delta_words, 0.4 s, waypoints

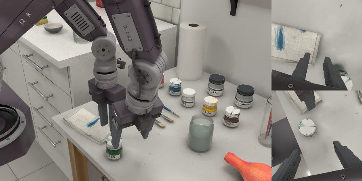R -16 512 630, -16 94 31, 89 0 46, 75. L -85 565 761, 0 100 0, 73 0 -68, 31. Camera 624, 0 50 86, 100 0 0

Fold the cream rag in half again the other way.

L left 6 down 45 away 12 ccw 1
